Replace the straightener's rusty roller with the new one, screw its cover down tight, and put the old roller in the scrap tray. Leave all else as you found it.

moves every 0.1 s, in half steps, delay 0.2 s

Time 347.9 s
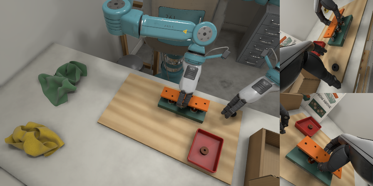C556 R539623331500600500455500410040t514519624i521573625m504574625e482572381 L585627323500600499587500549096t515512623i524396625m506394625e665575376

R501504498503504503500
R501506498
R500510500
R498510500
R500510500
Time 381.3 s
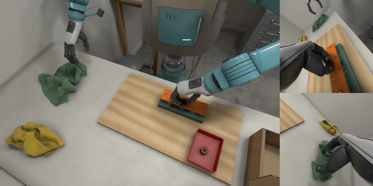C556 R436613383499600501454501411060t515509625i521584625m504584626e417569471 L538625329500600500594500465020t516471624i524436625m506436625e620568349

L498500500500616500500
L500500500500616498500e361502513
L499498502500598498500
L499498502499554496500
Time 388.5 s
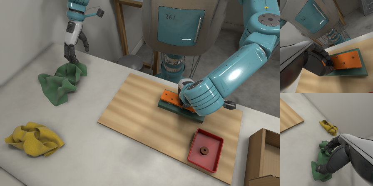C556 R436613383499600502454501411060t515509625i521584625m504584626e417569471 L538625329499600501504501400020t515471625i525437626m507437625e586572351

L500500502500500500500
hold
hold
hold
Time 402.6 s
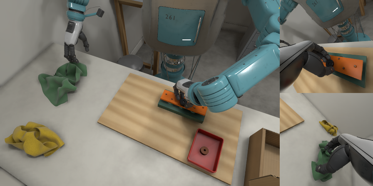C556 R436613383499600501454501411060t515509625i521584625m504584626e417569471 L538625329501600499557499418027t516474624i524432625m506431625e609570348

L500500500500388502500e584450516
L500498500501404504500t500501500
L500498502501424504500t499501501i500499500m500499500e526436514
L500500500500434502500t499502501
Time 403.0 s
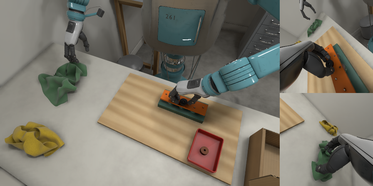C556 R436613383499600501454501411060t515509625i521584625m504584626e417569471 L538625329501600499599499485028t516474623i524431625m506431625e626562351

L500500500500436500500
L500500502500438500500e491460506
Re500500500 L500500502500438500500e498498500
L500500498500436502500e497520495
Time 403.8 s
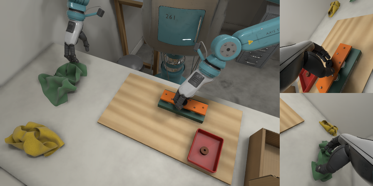C556 R436613383499600501454501411060t515509625i521584625m504584626e417569471 L538625330500600501565499576031t516476624i524430625m506430625e622552352

L500500498498386499500
L500500500500384498500e397508499
L500500502501386498500
L500502502501386498500e407522508
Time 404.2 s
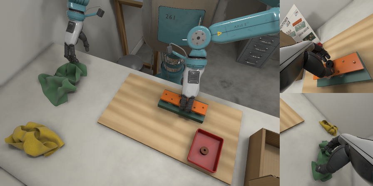C556 R436613383499600502454501411060t515509625i521584625m504584626e417569471 L538625329499600500490500599032t516476624i524429625m506430625e603553350

L500502502500386498500
L500502502500386498500e424522517
L499502502502416500500e442508516
L499500502500460500500
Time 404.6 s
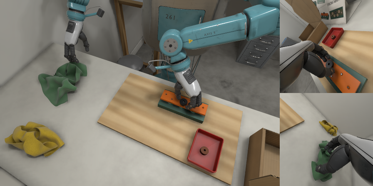C556 R436613383499600502454501411060t515509625i521584625m504584626e417569471 L538625329500600500419500559032t516476624i524429625m506430625e585558352

hold
hold
L500500498
L500500498500504500500t500494500i500505500m500505500
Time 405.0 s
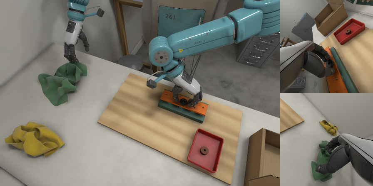C556 R436613383499600501454501411060t515509625i521584625m504584626e417569471 L538626330500600500406500533032t516476624i524429625m506430625e582559353

L500500500500508500500t500488500i500511500m500511500
L500500500500518500500i500511500
L500500500500532500500t500499499i499498500m500498500
L500500500500562500500t500491497i499499499m500500498
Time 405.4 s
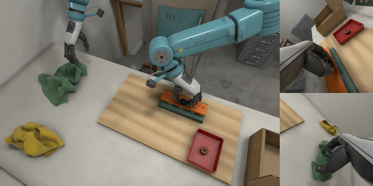C556 R436613383499600501454501411060t515509625i521584625m504584626e417569471 L538625330500600500407500538022t516472625i525435626m506435625e582558353

L500502500500588500500t501484494i498503498m500504497e551468491
L501500498500600500500t501482494i499507498m500507497
L501498498500604500500t501481494i499509497m499509497
L501498498500604500500e583480494
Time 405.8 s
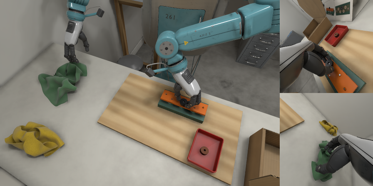C556 R436613383499600501454501411060t515509625i521584625m504584626e417569471 L538626330500600500437500578021t516470624i524434625m506434625e592553351

L501498498500604500500
L500498498500604500500t500482494i499508498m500508497e593490502
L500498498500604502500
L500498498500604502500e585500510
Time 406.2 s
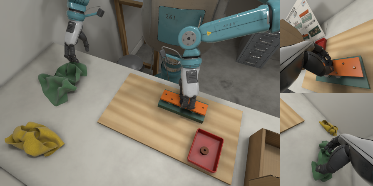C556 R436613383499600501454501411060t515509625i521584625m504584626e417569471 L538626330501600500509500600020t516470624i524435625m505435624e610550351

L500498498500600502500
Re500500500 L500498500500586500500e536486512
L500498500500570502500
L500498498500560502500
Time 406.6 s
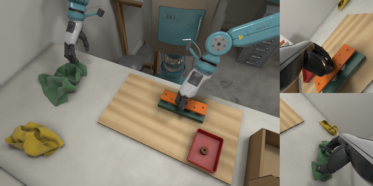C556 R436613383499600501454501411060t515509625i521584625m504584626e417569471 L538626330501600500574500568020t515470624i524435625m506435625e624549353

L498498499500558500500e516528496
L498498499500560500500e520568489
L498498499500562500500e516584488
L498498499500566500500e506592490
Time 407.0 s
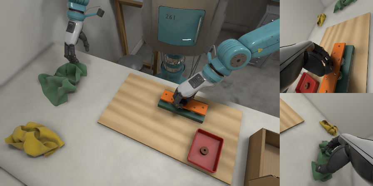C556 R436613383499600501454501411060t515509625i521584625m504584626e417569471 L538626329501600500596500529020t515470624i524436625m506435625e627555352

L498498500500582500500e476588487
L500498500500596500500
L498498500500604500500
L499498502500600500500
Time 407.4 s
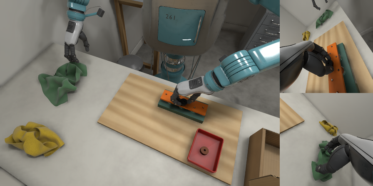C556 R436613383499600501454501411060t515509625i521584625m504584626e417569471 L538626329500600500597500475020t516471624i524435625m506436624e623571350

L499498502502578500500
L499498504501554498500
L501498504500544498500t497482495e449494500
L501498504500542498500
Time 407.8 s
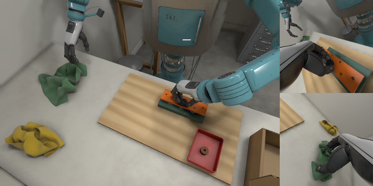C556 R436613383499600502454501411060t515509625i521584625m504584626e417569471 L538626329499600500564501423019t518470624i524435625m506437624e608575348

L501498504500542498500
L501500504500540498500t495482494m501505498e451490504
L501500504500530498500
L501498504499520496500
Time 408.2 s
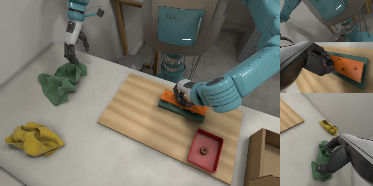C556 R436613383499600502454501411060t515509625i521584625m504584626e417569471 L538626329498600500539501408019t519470624i524435625m505437624e598573349

L503498503501516496500
L503500503501516498500
L503500503500516498500t494482494
L503498503500514498500
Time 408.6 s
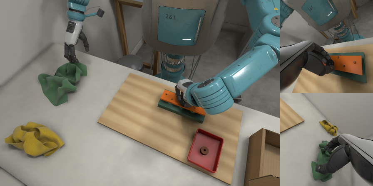C556 R436613383499600502454501411060t515509625i521584625m504584626e417569471 L538626329499600500526500403019t518470624i524435625m506437624e593573350

L503498503500514498500
L500500500500498500500
Lt493482494
hold
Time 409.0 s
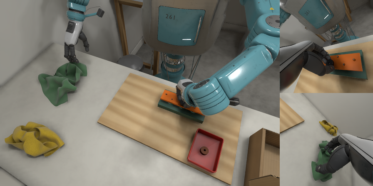C556 R436613383499600502454501411060t515509625i521584625m504584626e417569471 L538626329499600500518500402019t518470624i524435625m506437624e591573350

L500500502
hold
Lt496490497i499506499m500503499
Lt499498500i500501500m500501500
Lt500501500i500499500m500499500
Lt500501500i500498500m500498500
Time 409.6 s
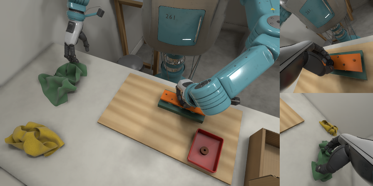C556 R436613383499600501454501411060t515509625i521584625m504584626e417569471 L538626329499600500521500402020t517470624i524434625m506437624e592573350

Lt499501500i500498500m500497500
Lt499502500i500497500m500497500
Lt499508499i500493500m500492500
Lt498515499i500488500m500487500
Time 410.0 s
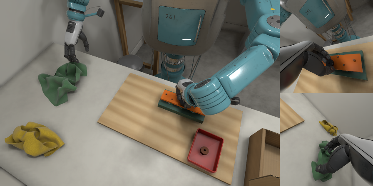C556 R436613383499600501454501411060t515509625i521584625m504584626e417569471 L538626329499600500521500402025t517473625i524432625m506434625e592573350

Lt498512500i500491500
Lt499507500m500493501
hold
hold
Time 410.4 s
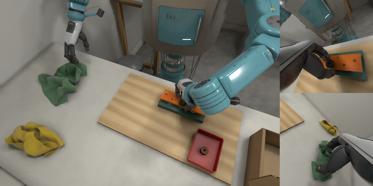C556 R436613383499600501454501411060t515509625i521584625m504584626e417569471 L538626329499600500521500402049t515485624i524421625m506422625e592573350

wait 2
L500494500
L500482500
L500466498500496500500
L501446498500486500500
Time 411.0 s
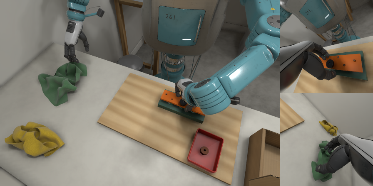C556 R436613383499600501454501411060t515509625i521584625m504584626e417569471 L538624329499600500521500402050t515486624i524421625m506420626e592572350

L512434499500478500500
L533430498500470498500e564462492
L552436495501466498500e583464496
L566444494502464500500e595472501
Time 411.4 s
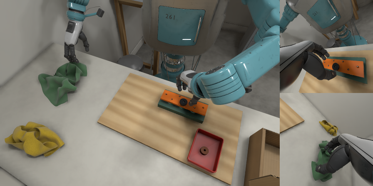C556 R436613383499600501454501411060t515509625i521584625m504584626e417569471 L541611329500600499535499406050t515486624i524421625m506421626e600566349

L571454495502466500500e592478506
L565460494502472500500
L547472497502480500500
L522486497500490500500
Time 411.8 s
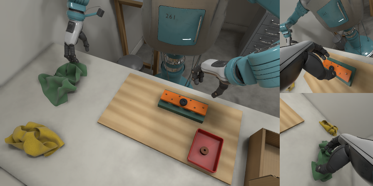C556 R436613383499600501454501411060t515509625i521584625m504584626e417568471 L555600328500600500557500418050t515486624i524421625m506421626e619561350

L506496499
hold
hold
hold
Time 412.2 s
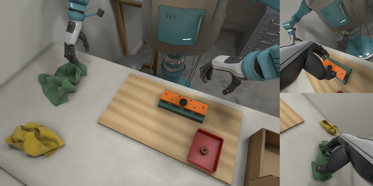C556 R436613383499600501454501411060t515509625i521584625m504584626e417568471 L558599327500600500561500420050t515486624i524421625m506421626e622560350

hold
hold
hold
hold
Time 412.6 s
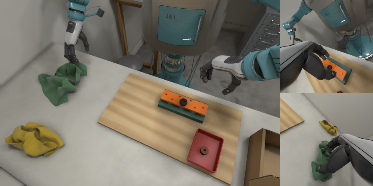C556 R436613383499600501454501411060t515509625i521584625m504584626e417568471 L558599327500600500560500420050t515486624i524421625m506421626e622560350

hold
hold
hold
hold
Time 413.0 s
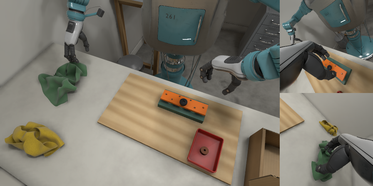C556 R436613383499600501454501411060t515509625i521584625m504584626e417568471 L558599327500600500560500420050t515486624i524421625m506421626e622560350

done
